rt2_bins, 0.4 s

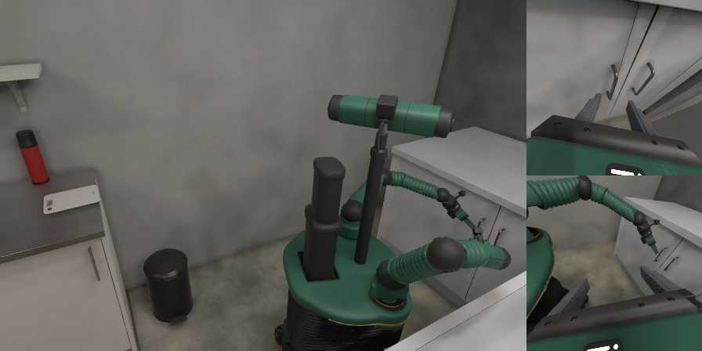R 394 -72 403, 18 83 -53, 94 3 35, 110. L 762 308 217, 73 -5 -68, -6 -100 0, 55. Base. Camera -501 -1038 1292, 11 88 -47, 99 -12 0

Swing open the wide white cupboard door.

0 128 128 128 128 128 128 0 160 129 112 128 127 141 172 128 128 128
